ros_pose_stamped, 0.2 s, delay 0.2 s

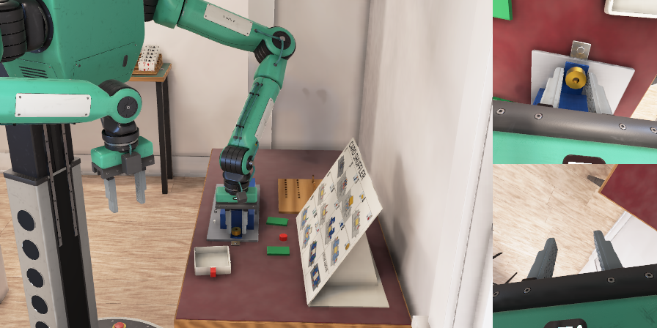R 415 -294 331, 1 1 -100, 41 91 1, 50. L 412 167 31, 0 -1 -100, -89 -45 0, 31. Base. Camera 1129 -1153 902, -42 81 -41, 89 46 0
right_pose: {position: {x: 0.4155, y: -0.2942, z: 0.3309}, orientation: {x: 0.210, y: 0.978, z: 0.005, w: 0.002}}
right_gripper: {position: 0.0498}
left_pose: {position: {x: 0.4122, y: 0.1668, z: 0.0308}, orientation: {x: 0.851, y: -0.525, z: 0.004, w: 0.003}}
left_gripper: {position: 0.0306}
base: {forward: 0.0000, left: 0.0000, turn_left: 0.000}

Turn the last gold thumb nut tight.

right_pose: {position: {x: 0.4156, y: -0.2944, z: 0.3306}, orientation: {x: 0.210, y: 0.978, z: 0.005, w: 0.002}}
left_pose: {position: {x: 0.4116, y: 0.1662, z: 0.0298}, orientation: {x: 0.988, y: -0.153, z: 0.003, w: 0.001}}
